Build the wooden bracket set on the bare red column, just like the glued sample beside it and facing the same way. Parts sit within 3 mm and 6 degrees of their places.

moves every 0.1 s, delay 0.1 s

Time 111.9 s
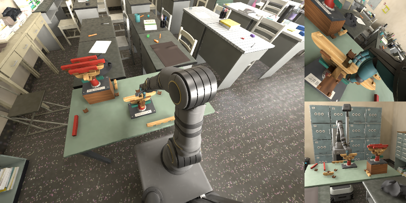C555 R484649369492600496466501594040t511511604i518564606m503563603e523550294 E483555

Rt499505501i500499501m501500503
Rt500506501i500498500
Rt500505501
Rt500503500m500499500
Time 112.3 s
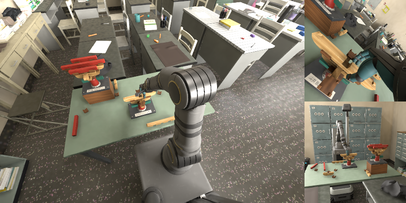C555 R484649368492600496466501594039t510513604i518565605m504565605e523550294 E483555

hold
Rt500501500
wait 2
R501490501t502502500i500499500m500499500
R501481501t503507499i500496500m500497500
R498475503501496499500t502502500i500499500m500499500
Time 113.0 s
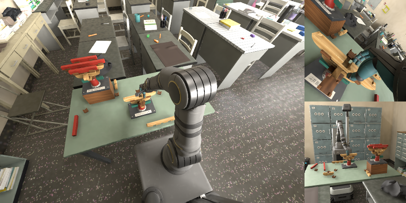C555 R484649369492600496466501594036t511516604i518564605m504565605e523550293 E483555

R494475504501492498500t501498500i500499500m500499500
R488478508502486497500
R482481510503481497500
R477485513504478497500t500499500
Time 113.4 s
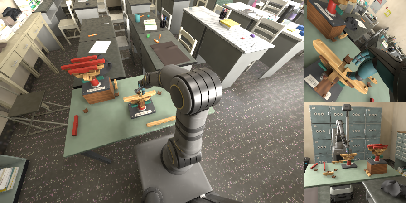C555 R483641369493600496461501592033t513518604i518562605m504563605e524548290 E483555

R474489514504477496500
R472494515504477496500e494508520
R472498515505477497500
R472502515505477498500
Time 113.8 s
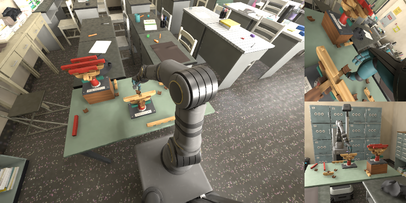C555 R474636374499600500437499577034t513516604i518562605m504563605e523550295 E483555

R472506515505477498500
R474509515505477498500
R475513514506477499500
R477516513506477499500
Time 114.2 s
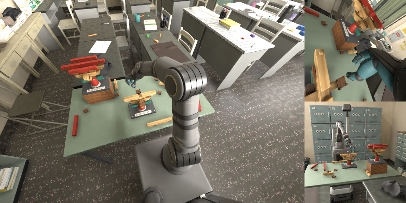C555 R465638379501600506418498557034t513516604i518562605m504563605e522554304 E483555

R479519512506477500500
R482521510506478500500
R486521509505480500500
R491519506504484500500
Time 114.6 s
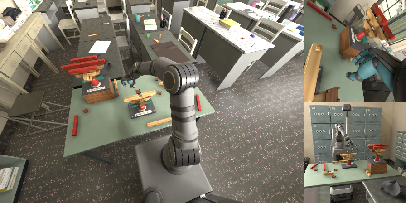C555 R457644383500599513406496533034t513516604i518562605m504563605e522562314 E483555

R494514504503488500500
R497509502502493501500
hold
hold
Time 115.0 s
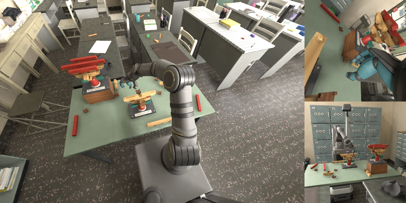C555 R454649385498599516402495517034t513516604i518562605m504563605e523567320 E483555

hold
hold
B503501500
B512503500
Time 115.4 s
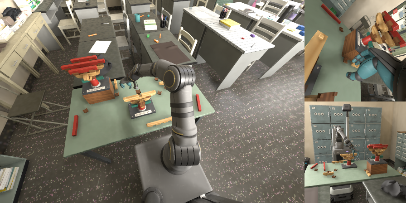C555 R454650385497599517402494517034t513516604i518562605m504563605e523568321 E483555

B526506500
B539509501
B549511501
B556513501
